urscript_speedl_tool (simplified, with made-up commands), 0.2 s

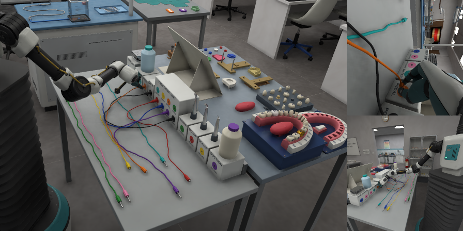R -95 969 1667, 59 71 38, -53 -1 85, 0, tips 18 37 124, 16 58 126, 7 45 63, -10 43 56, -22 42 51. Base. Camera 1022, 5 57 82, 100 -9 0

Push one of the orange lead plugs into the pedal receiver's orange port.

speedl(in_tool([-0.014, -0.006, 0.019, -0.09, -0.01, -0.08]), a=5)
rq_move(255)
set_thumb([0.012, 0.000, -0.002])
set_index([0.000, 0.000, 0.000])
set_middle([0.000, 0.000, 0.000])
set_ring([0.000, 0.000, 0.000])
set_little([0.000, 0.000, 0.000])
set_base([0.000, 0.000, 0.00])
